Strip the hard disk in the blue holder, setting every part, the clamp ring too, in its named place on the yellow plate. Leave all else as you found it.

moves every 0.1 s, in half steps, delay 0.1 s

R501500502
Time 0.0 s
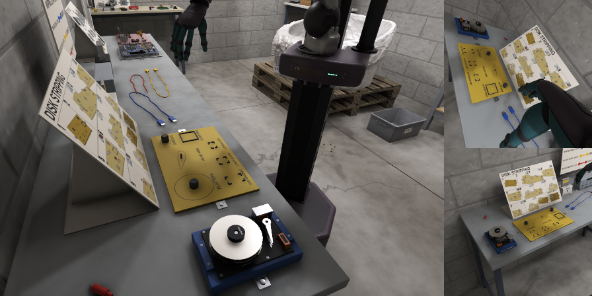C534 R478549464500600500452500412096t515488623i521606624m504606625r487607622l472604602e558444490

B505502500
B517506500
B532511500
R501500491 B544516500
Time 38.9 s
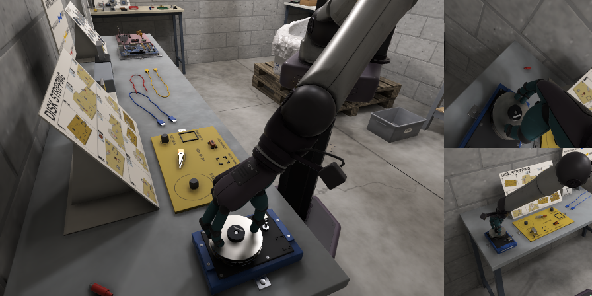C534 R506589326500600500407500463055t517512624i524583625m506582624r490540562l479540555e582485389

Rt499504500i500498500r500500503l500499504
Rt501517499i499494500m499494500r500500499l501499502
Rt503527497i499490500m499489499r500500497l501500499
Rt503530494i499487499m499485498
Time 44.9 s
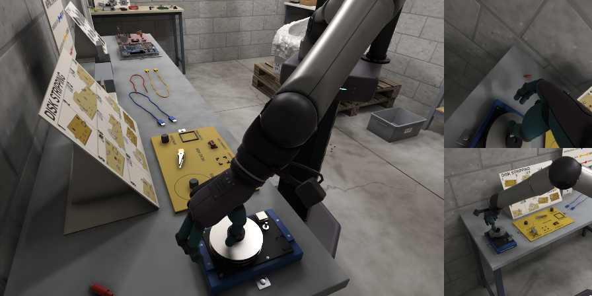C534 R497589318500600500407500463042t514522623i524579625m506579625r490540566l479539560e573490387

R516498548t501493501
R494498553t498493500
R469500544t494493500
R450500530
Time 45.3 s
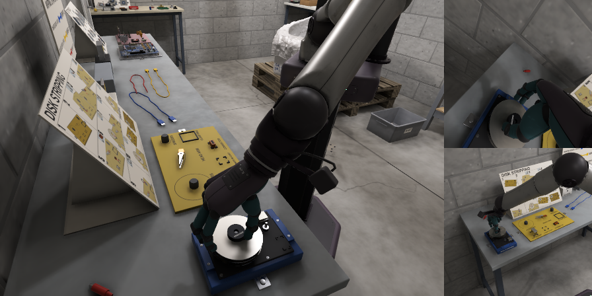C534 R503589323500600500407500463050t523514624i524579625m506579625r490540566l479539560e578486388

R444498502t491504500
R451498477t493511500
R475498456t500513500
R503498451t504508500
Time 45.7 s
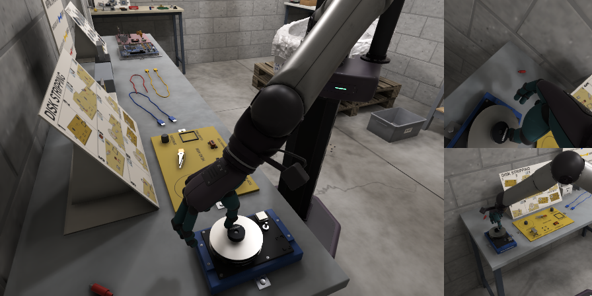C534 R494589325500600500407501463052t509512624i524579625m506579625r490540566l479539560e572487388

R530498463t505504500
R544498481t504500501
R545498509t503498501
R539498529i500499500m500499500
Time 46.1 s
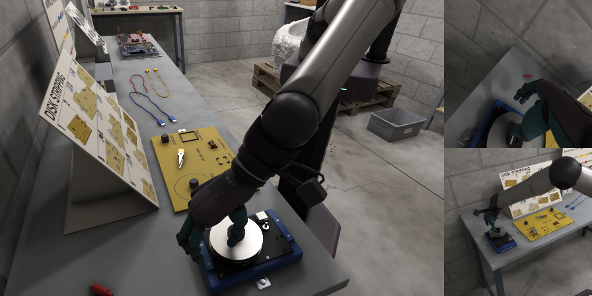C534 R499589318500600500407500463044t516520624i524579625m506579625r490540566l479539560e573490387

R530498539t500497500
R523496538t497500500i500500501
R518496531t497506499i500498500m500498499r500500499l500500499
R515496524t499512498i500496499m500496499r500500497l500500497
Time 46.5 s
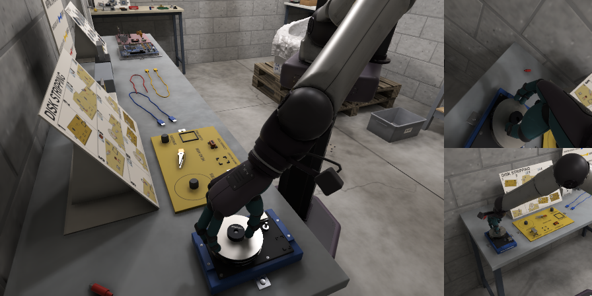C534 R505589324500600500407500463047t516517625i524579626m506579625r490540566l479539560e580486388

R511498515t500515497i499494499m500494499l501500497
Rt499496501i500500501m500499501r500500501l500500501
Rt499490501i500502501l500500502
Rt499494501i500496500m500496500
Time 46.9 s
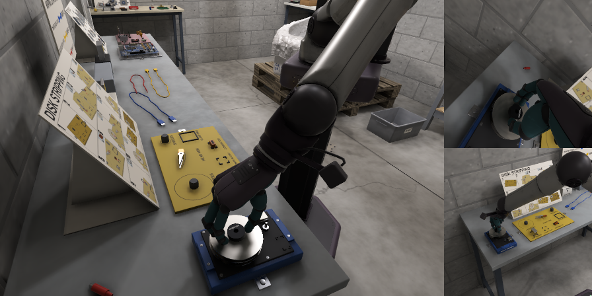C534 R507589326500600500407500463034t516525623i523574625m506574625r490540564l479539558e582484389

R499498503m500495500
Rt500501500i500495500m500495500
Ri500496500m500496500
Ri500495500m500495500
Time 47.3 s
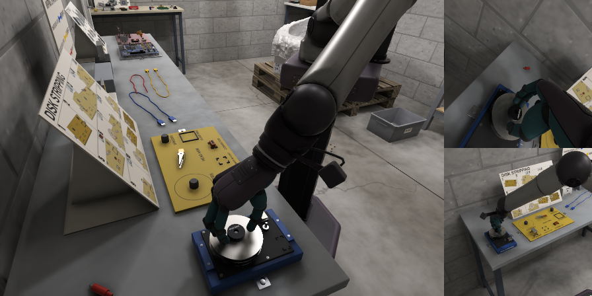C534 R506589326500600500407500463036t515519624i523570625m506570625r490540566l479539559e582484389

Ri500495500m500495500
Ri500495500m500495500
Rt500502500i500499500m500499500
Rt500506499i500498499m500498498r500500499
Rt501511498i500496498m500496497r500500497l500500497
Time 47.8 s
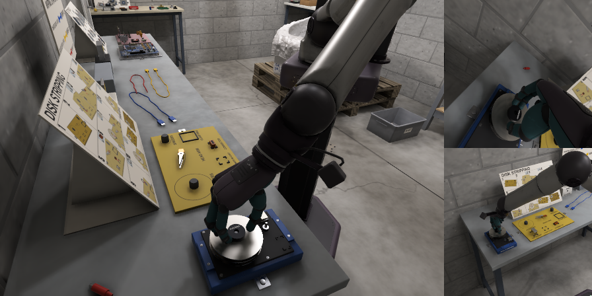C534 R506589326500600500407500463032t515519624i524565626m506566626r490540566l479539559e581484389

Rt501514497i499494498m500493497l501500497
Rt501511498r500500497
Rt501511498i499493499m500492498r500500497l501501498
Rl500500498
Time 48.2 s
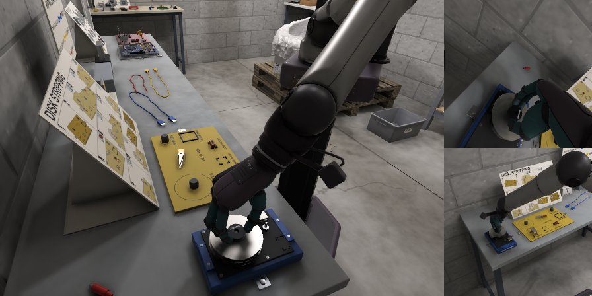C534 R506589326500600500407500463025t515525623i523565625m506566625r490540563l479539557e582484389

Ri499493498r500500497l500500498
Rl500500498
Rr500501497l500501498
hold
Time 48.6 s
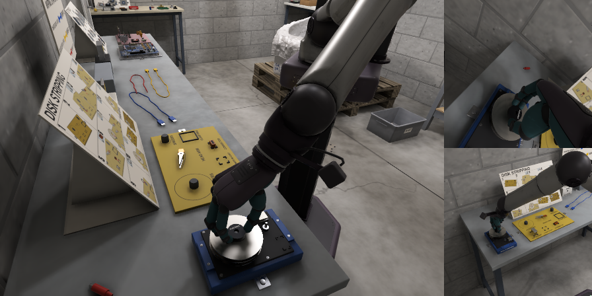C534 R506589326500600500407500463025t515525624i523565625m506565625r491540559l479540554e582484389

R500496504
R500486504r499501498l500501498
R499476509500502500500
R492468527500508500500
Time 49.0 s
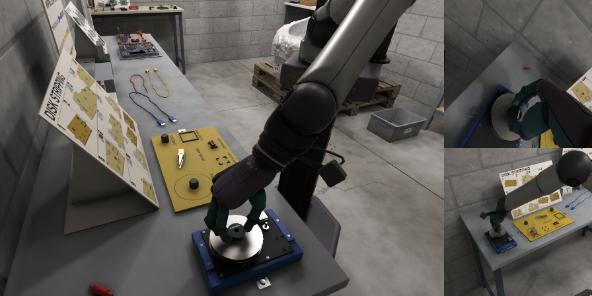C534 R506588326500600500407500463025t515525624i523565625m506565625r490541557l478541551e582484390

R485468552500514500500t500507498i500496499m500495498r500502499
R474476581500518500500
R467486601500520500500
R462494619500522500500t500508499
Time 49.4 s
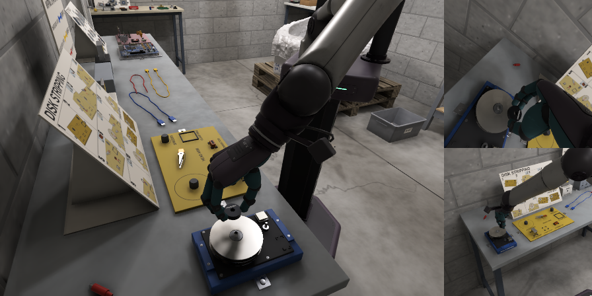C534 R504583336500600500404500471026t515524624i524564625m506565625r490543555l478541551e583479393

R459496628500522500500
R460498635500524500500
R461498637500524500500
R460498635500526500500
